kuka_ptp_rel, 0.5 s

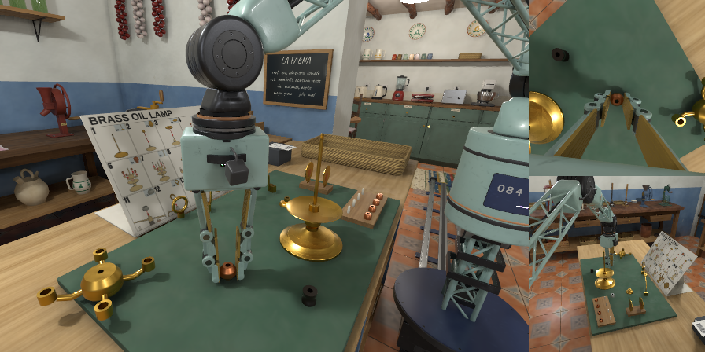R joints 30 65 63 0 53 -75, 899 -511 43, 0 0 -100, 70 -71 0, 29. Torso joints 162. Camera 1180 -260 355, -79 -50 -35, -55 84 3

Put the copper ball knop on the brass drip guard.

PTP_REL {A1 0.04, A2 -3.16, A3 0.11, A4 0.01, A5 3.03, A6 -0.05}
GRIP(20.6)
